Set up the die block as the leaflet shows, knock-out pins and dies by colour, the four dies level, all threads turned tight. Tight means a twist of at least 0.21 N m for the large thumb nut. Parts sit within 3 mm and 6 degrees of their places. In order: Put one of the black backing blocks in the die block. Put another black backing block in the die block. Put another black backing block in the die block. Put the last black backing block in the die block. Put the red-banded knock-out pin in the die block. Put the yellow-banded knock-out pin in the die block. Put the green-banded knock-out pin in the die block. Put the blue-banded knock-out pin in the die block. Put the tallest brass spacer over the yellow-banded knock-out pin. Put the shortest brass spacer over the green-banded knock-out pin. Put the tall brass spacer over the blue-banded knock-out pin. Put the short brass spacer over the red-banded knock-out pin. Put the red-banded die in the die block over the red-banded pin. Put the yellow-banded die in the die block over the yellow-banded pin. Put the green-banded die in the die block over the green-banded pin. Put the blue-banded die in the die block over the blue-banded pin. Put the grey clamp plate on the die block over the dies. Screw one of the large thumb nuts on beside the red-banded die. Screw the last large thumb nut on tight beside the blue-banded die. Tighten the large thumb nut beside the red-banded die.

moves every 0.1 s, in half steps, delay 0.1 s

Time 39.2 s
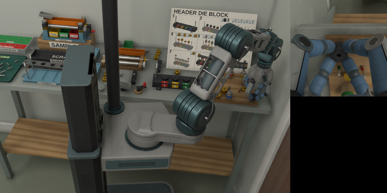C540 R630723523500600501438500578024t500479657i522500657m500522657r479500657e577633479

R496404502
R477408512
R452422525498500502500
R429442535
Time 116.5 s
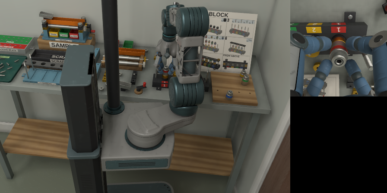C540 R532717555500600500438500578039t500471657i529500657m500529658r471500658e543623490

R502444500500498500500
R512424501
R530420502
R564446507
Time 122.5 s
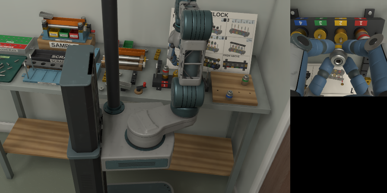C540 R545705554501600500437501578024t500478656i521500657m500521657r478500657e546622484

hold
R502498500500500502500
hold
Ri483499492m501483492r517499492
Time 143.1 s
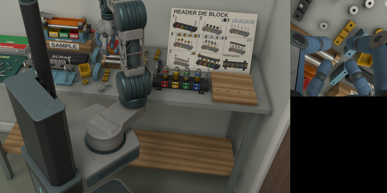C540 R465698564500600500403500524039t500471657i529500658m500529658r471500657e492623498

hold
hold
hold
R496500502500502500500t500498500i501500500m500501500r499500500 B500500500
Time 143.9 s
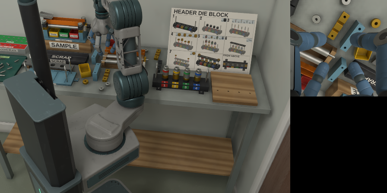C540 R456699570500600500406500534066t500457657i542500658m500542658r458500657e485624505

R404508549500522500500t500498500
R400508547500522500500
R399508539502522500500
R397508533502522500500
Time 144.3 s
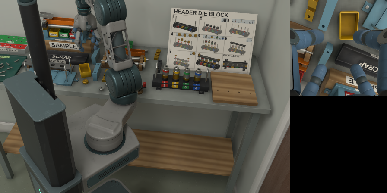C540 R434701580500600499413500550070t500456657i544500658m500544658r456500657e470628518

R394508522502520500500
R393508514502522500500
R392510502502522500500
R394514494500522502500
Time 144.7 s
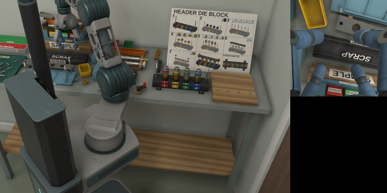C540 R411703583501600500423501564070t500456657i544500658m500544658r456500657e454633525

R400526491500522502500
R412538492502522500500
R440546494502520500500
R470544496502520502500
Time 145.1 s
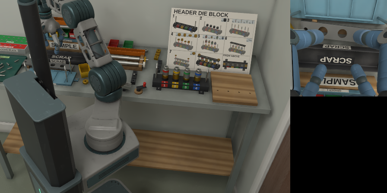C540 R392711581501600500434501575070t500456657i544500658m500544658r456500657e441638528

R492526497500512502500
R500508498
hold
hold
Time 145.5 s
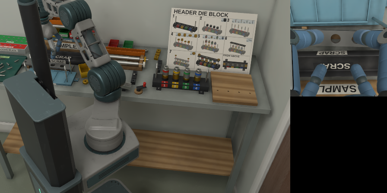C540 R391714580500600500438500579070t500456657i544500658m500544658r456500657e440638529

hold
R500500500
R496506502500502500500t500501500
R490518505500504500500
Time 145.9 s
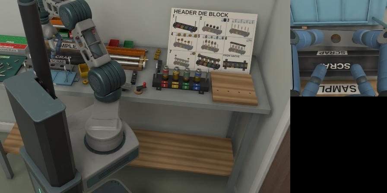C540 R391715581500600500439500579070t500456657i544500658m500544658r456500657e440639529

R485534507500504500500
R490546505500504500500
R496550502
R500548500
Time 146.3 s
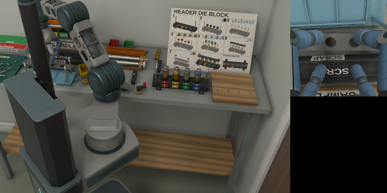C540 R388724582500600499441500581069t500456657i544500658m500544658r456500657e437642531

R500542498
R500532498
R502518500t500505500i494500500m500494500r505500500
R502506502502498500500
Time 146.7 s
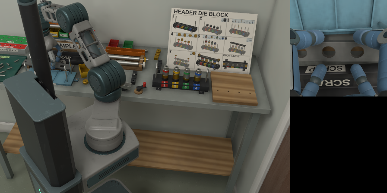C540 R388731582500600500441500581068t500457657i544500658m500544658r456500657e436644532

R500502502502496500500
R500502502500494500500t500504500i494500500m500494500r505500500
Rt500499500i494500500m500494500r505500500
R502500502500496500500t500499500i499500500m500499500
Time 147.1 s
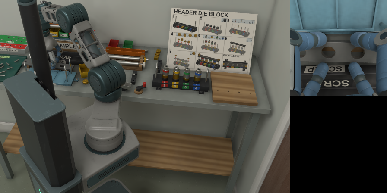C540 R388731582500600500438500579058t500461657i537500658m500538658r463500657e436644532

R502500502500496500500r505500500
Ri501500499r504500500
Rr504500500
Rr505500500
Rt500502500i495500499m500495499r503500499
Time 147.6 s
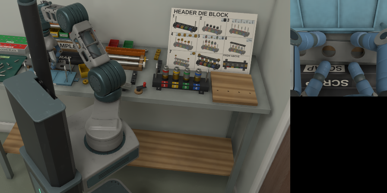C540 R389731582500600500437500578058t500460657i537500657m500536658r468500657e436644533

Ri496500499m500496499r501500499
Rt500500499i499500500m500500499r496500500
Rt500498500i504500500m500505500r491500500
Ri506500500m500507500r490500500
Rt500498500i506500500
Rt500498500r496500500
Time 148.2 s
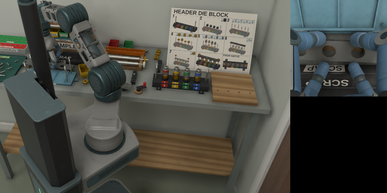C540 R389731582500600500437500578063t500459657i540500657m500540657r460500657e436644533

R500502500500502500500i501500500m500501500
R500504498500504500500
R498506498500504500500t500499501
R500508498
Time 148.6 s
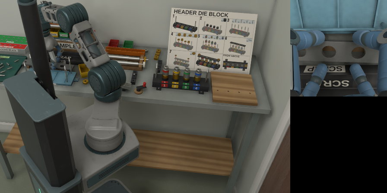C540 R389732582500600500439500579066t500457657i543500657m500542657r458500657e436644533

R500508498i496500500m500495500r504500500
Rt500498500
Ri496500500m500495500r504500500
Ri501500500m500501500r504500500
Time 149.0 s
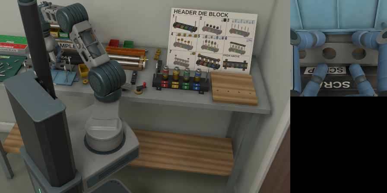C540 R389732582500600499439501579062t500459657i540500657m500539658r461500657e436644533

Ri501500500m500501500r504500500
Rt500503500i493500499m500493498r506500499
R498504498t500512497i477500493m500477492r519500493
Rt500521492i465500485m500464484r532500485
Rt500524491i463500482m500462482r536500482
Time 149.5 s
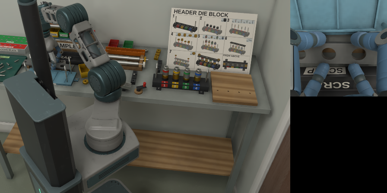C540 R389732582500600500439501579057t500461656i538500657m500537657r464500657e436644533

R500500498
R500494500t500519493
R500494500500500500500i470500486m500469485r529500486
R500486500i469500485m500469484r530500485
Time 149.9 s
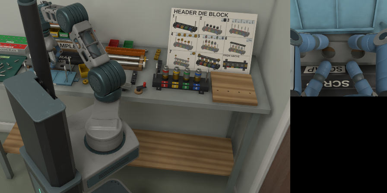C540 R388731582500600500439500579048t500465655i534500655m500532656r469500655e436644532

R500478498
R500476500
R500480500
R500486500
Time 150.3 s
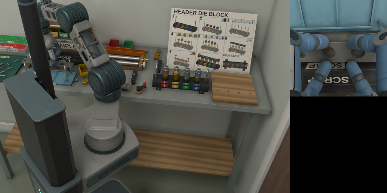C540 R389728582500600500439500579048t500465655i534500656m500532656r469500655e437643532

hold
hold
hold
R500496496498498502500
R501496492496498502500
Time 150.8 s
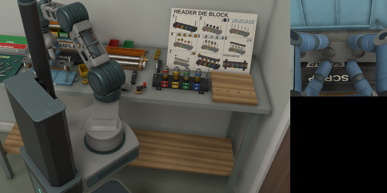C540 R388727582500600500439500579048t500465655i534500656m500532656r469500655e437643532

R503498488494498502500
R503500486492496501500
R503502484490496503500
R501504486492496503500
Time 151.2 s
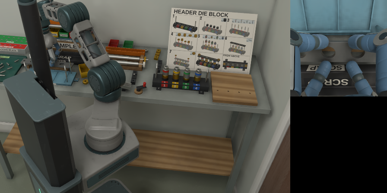C540 R389728579499600495437504578048t500465655i534500656m500532656r469500655e438643533

R501506490494498502500
R500508494496498502500
R500506498
R502504498
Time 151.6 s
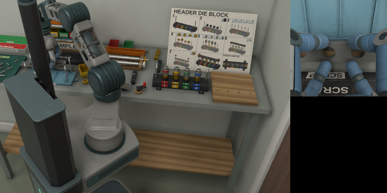C540 R389730577498599490435506576048t500465655i534500656m500532656r469500655e438644534

R502502498
hold
hold
R500502500t500515495i472500487m500472486r526500487
